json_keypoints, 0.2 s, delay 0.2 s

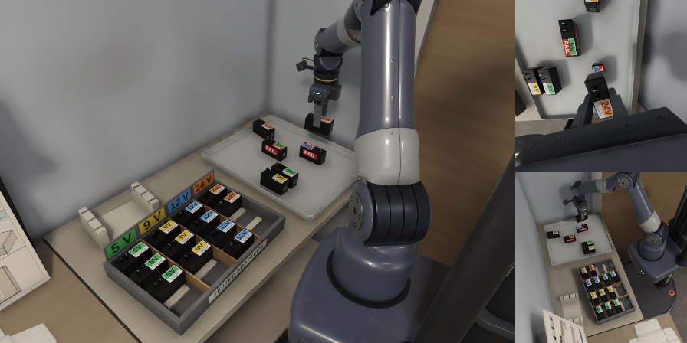R 322 -414 146, -1 0 -100, -1 -100 0, 31. Base. Camera 53 535 705, 34 -71 -62, -89 -46 3
{"arm": {"points": [322.8, -414.4, 266.0, 322.4, -388.6, 146.1, 321.9, -439.6, 145.9]}, "base": [0.0, 0.0, 0.000]}

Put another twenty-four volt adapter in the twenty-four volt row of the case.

{"arm": {"points": [341.1, -298.4, 270.5, 330.6, -278.9, 150.7, 349.1, -316.6, 150.3]}, "base": [-0.1, 0.1, 0.000]}
